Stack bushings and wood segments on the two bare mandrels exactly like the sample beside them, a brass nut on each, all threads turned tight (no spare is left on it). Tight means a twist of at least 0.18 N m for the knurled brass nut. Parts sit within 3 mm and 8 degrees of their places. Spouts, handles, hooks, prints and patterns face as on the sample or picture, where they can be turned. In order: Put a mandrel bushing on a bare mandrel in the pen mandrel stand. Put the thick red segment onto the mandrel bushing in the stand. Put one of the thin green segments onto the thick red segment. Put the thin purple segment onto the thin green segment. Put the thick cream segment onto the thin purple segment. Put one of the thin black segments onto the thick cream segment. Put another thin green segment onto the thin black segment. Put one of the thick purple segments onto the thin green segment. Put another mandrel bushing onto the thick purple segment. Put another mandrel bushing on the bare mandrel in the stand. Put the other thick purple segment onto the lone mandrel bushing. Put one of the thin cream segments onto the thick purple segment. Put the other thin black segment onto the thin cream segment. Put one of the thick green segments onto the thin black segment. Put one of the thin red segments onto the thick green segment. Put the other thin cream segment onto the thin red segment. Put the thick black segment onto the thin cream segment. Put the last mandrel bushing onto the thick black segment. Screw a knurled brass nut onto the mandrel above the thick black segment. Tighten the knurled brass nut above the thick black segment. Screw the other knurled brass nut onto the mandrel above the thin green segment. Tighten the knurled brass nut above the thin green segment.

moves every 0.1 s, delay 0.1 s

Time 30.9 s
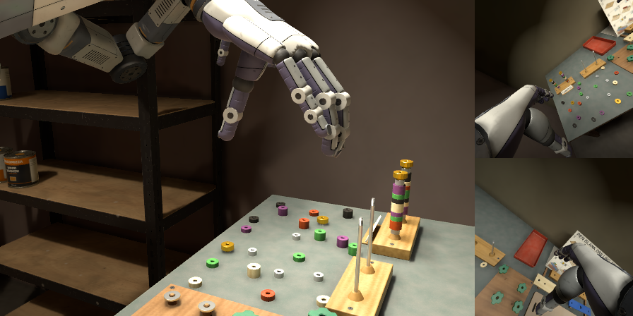C515 R511522361500600500590500456096t515488623i521606624m504606625r487607622l472604602e428499320 L505509493500600500410500544096t515512623i521394624m504394625r487393622l472396602e428510539

hold
B500500495
B500500482
B500500465
B500500450
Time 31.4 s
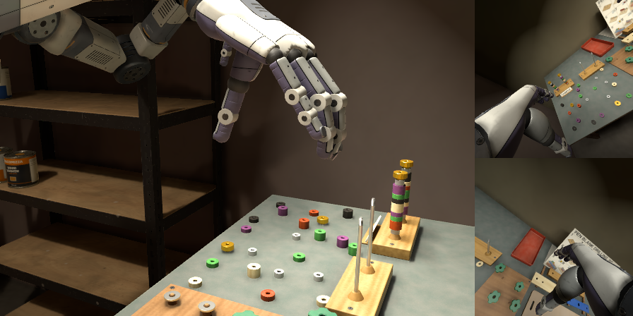C515 R509522356500600500588500453096t515488623i521606624m504606625r487607622l472604602e426499318 L507509488500600500412500547096t515512623i521394624m504394625r487393622l472396602e431510537

B500500439
B500500434
B500500434
B500500440
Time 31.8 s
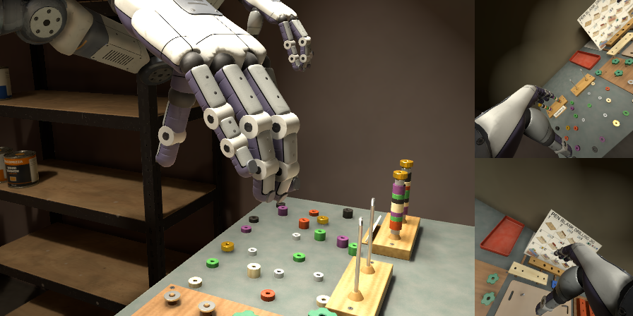C515 R495522329500600500578500437096t515488623i521606624m504606625r487607622l472604602e408499309 L518509460500600500422500563096t515512623i521394624m504394625r487393622l472396602e450510524

B500500452
B500500468
B500500485
hold
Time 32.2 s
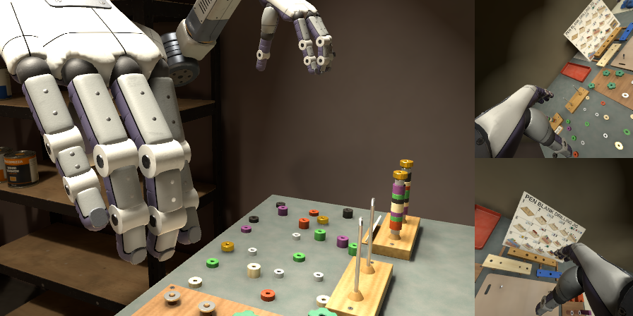C515 R483522313500600500569500428096t515488623i521606624m504606625r487607622l472604602e391499304 L521509439500600500431500572096t515512623i521394624m504394625r487393622l472396602e465510510

hold
hold
hold
hold
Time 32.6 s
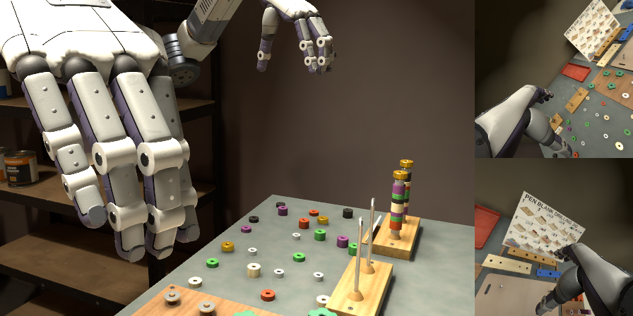C515 R483522314500600500569500428096t515488623i521606624m504606625r487607622l472604602e391499304 L522509440500600500431500572096t515512623i521394624m504394625r487393622l472396602e465510510

R500499500 L500498499
R500493500e500493500 L500493500e500493500
R500484501e500484500 L500484501e500484500
R500475500e500476500 L500476501e500477500
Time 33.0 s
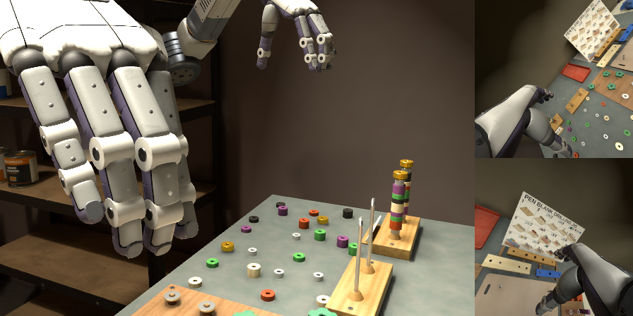C515 R483520313500600500569500428096t515488623i521606624m504606625r487607622l472604602e391498304 L522507440500600500431500572096t515512623i521394624m504394625r487393622l472396602e465509509

R499472500e500474500 L499473500e501474500
R500473500e501474500 L500473500e502475500
R500478500e500478500 L500477500e501478500
R501485500e499483500 L501485500e498482500
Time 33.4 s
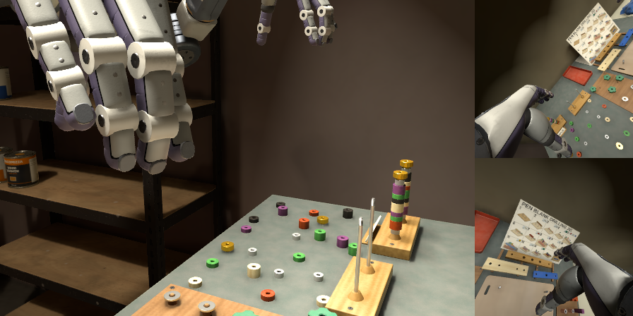C515 R483509313500600500569500428096t515488623i521606624m504606625r487607622l472604602e391488304 L521497440500600500431500572096t515512623i521394624m504394625r487393622l472396602e466499509

hold
hold
hold
hold
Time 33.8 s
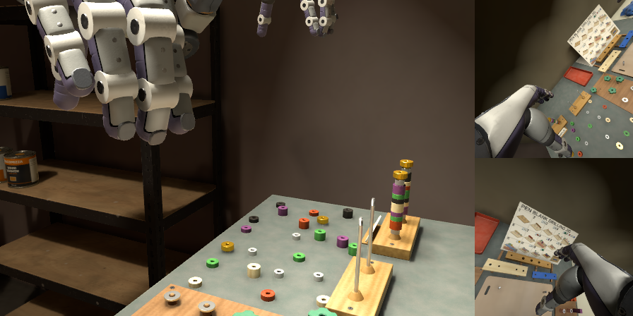C515 R483507314500600500569500428096t515488623i521606624m504606625r487607622l472604602e390484304 L521494440500600500431500572096t515512623i521394624m504394625r487393622l472396602e465495509

hold
hold
Li499500500m500504500
Li498500500m500524497r500516501l500505502
R500500500 Li496500500m501551480r500543492l502529507
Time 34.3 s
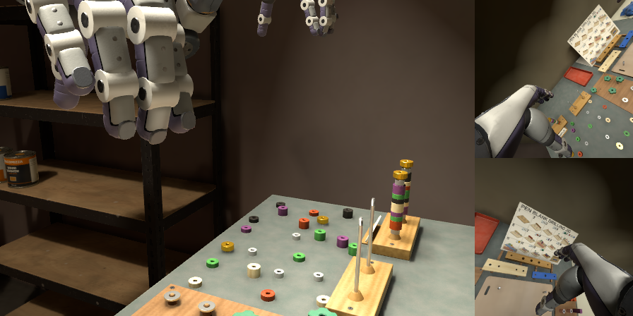C515 R483507313500600500569500428096t515488623i521606624m504606625r487607622l472604602e391484304 L522494440500600500431500572096t515512623i521394624m504394625r487393622l472396602e465495509

Li495500500m502556456r502563465l506558492
Lm502536456r503549448l507559464
Lm501513472r503524456l505535455
Lm501503491r501504479l502509465
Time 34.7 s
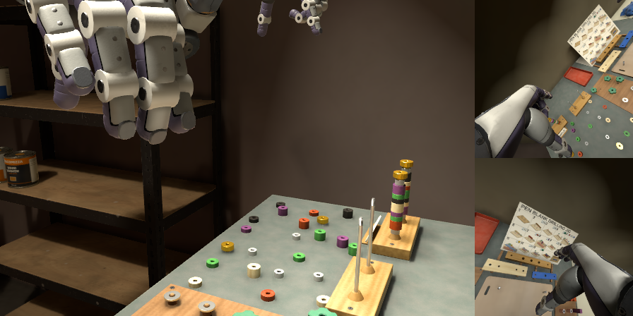C515 R483507313500600500569500428096t515488623i521606624m504606625r487607622l472604602e391484304 L522494440500600500431500572072t515512623i516395624m506454587r489456591l477452596e465495509

Lm500501495l500500488
Lr500499496l501500495
L501502501500499500500r500500498
L503506505500497500500r500500498
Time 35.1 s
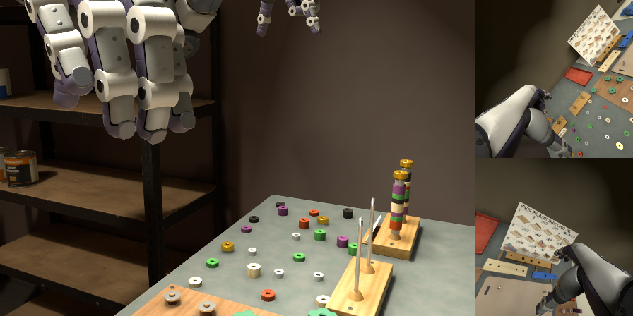C515 R483507313500600500569500428096t515488623i521606624m504606625r487607622l472604602e391484304 L522494440500600500431500572071t515512623i515396624m506456575r490460569l479462562e465495509

L506514511500493499500r500500498l500500499
L510523518499488499500e486524499
L512532523499484499500e482534496
L512540526499481499500e478541492
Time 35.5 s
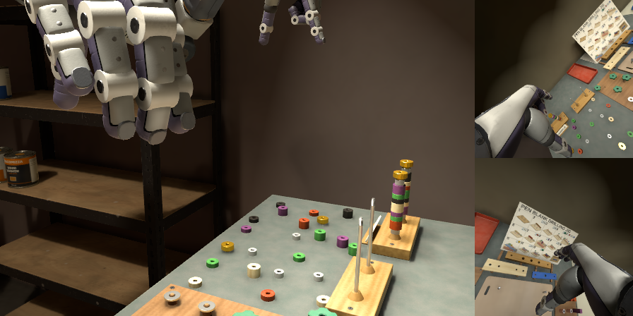C515 R483507313500600500569500428096t515488623i521606624m504606625r487607622l472604602e391484304 L524499444501600500425501566071t515512623i515396624m506456575r490460566l479461560e462499510

L510547527500479499500e474545489
L507552526500477499500e470549484
L503555522500476500500e468549479
L498557517500477500500e467549473
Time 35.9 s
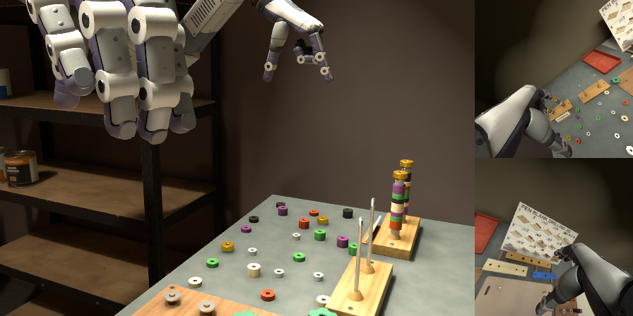C515 R483507314500600500569500428096t515488623i521606624m504606625r487607622l472604602e390484304 L528517454502600499409502542071t515512623i515396624m506456575r490460566l479462560e452517506

L494555511500478500500e468546469
L491552505501480501500e469542466
L489545500501482501500e472535465
L488538496501485501500e475529467
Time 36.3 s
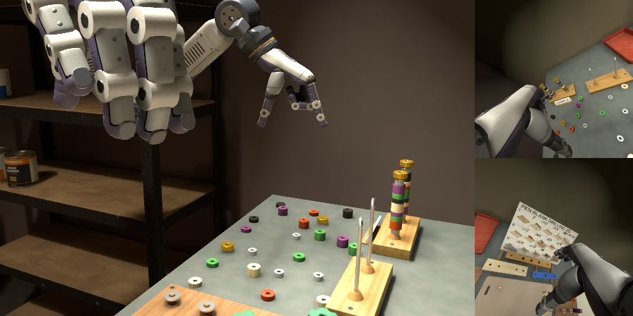C515 R483507314500600500569500428096t515488623i521606624m504606625r487607622l472604602e391484304 L526538459501600499401502513071t515512623i515396624m506456575r490460566l479462560e440535494

L489531494501488501500e479523471
L491523494501491501500e484516476
L493515495500494500500e489510483
L496508497500497500500e494506491
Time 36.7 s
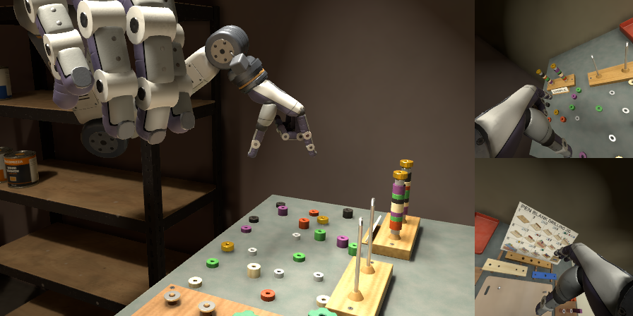C515 R483507313500600500569500428096t515488623i521606624m504606625r487607622l472604602e391484304 L522551457500600500400500496071t515512623i515396624m506456575r490460566l479462560e431544482

Le498502497
hold
hold
hold
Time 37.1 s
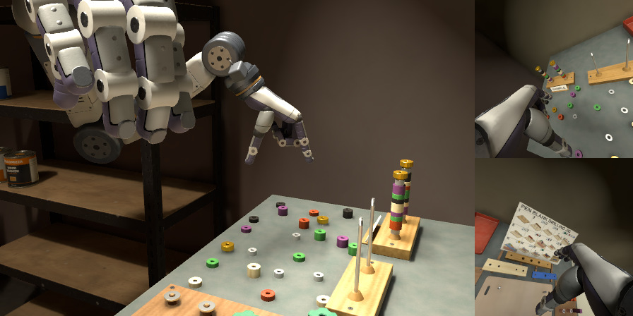C515 R483507313500600500569500428096t515488623i521606624m504606625r487607622l472604602e391484304 L521553457500600500400500493071t515512623i515396624m506456575r490460566l479462560e429546480

L501501498t500490501i500511501
L502504495t500488501i500512501
L504507490500498500500t500487501i500512500
L504510486500495500500t500490497i500510490
L506513482500493500500t500489491i500512484
